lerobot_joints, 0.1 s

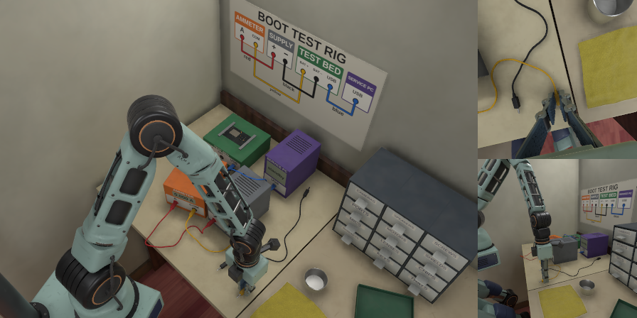R joints 18 32 -37 133 44 27 110, 247 -266 770, 0 0 -100, -36 -93 0, 10. Torso joints 285. Base. Camera -216 -428 1902, 60 24 -76, 38 -92 1
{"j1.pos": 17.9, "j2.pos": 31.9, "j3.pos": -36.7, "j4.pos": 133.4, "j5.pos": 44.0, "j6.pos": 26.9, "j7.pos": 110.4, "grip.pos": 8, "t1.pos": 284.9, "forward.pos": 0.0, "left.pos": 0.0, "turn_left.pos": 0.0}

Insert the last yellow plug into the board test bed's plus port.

{"j1.pos": 14.7, "j2.pos": 29.6, "j3.pos": -39.5, "j4.pos": 134.0, "j5.pos": 41.0, "j6.pos": 28.4, "j7.pos": 112.3, "grip.pos": 4, "t1.pos": 284.7, "forward.pos": 0.0, "left.pos": 0.0, "turn_left.pos": 0.0}
